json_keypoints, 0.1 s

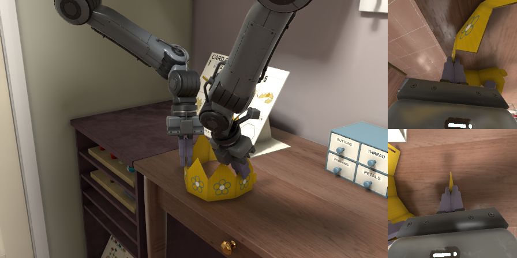R 420 -125 73, 50 5 -86, 12 -99 1, 4. L 338 6 73, -13 -23 -97, 86 -51 0, 5. Base. Camera -244 -759 521, 58 73 -35, 79 -62 1
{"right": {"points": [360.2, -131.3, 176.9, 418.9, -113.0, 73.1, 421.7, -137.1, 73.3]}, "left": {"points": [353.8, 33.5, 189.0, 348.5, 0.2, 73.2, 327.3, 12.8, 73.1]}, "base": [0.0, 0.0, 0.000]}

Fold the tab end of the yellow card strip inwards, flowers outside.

{"right": {"points": [348.3, -149.8, 176.4, 404.0, -124.7, 72.6, 409.4, -144.0, 72.7]}, "left": {"points": [355.2, 31.8, 189.0, 347.6, -0.2, 73.2, 330.3, 10.3, 73.2]}, "base": [-0.1, 0.1, 0.000]}
